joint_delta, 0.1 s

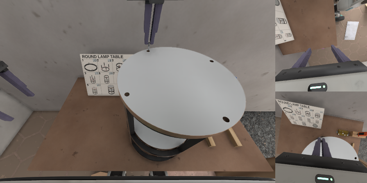R joints 126 15 -96 80 109 -92 63, 506 -39 1089, 28 0 -96, 2 -100 0, 8. L joints 90 86 -73 116 98 -106 -62, 348 420 931, 0 0 -100, -100 4 0, 90. Torso joints 278. Base. Head 0 50. Camera 147 0 1243, 64 0 -77, 0 -100 0

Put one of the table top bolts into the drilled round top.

R491505503496505503495492 B500500500
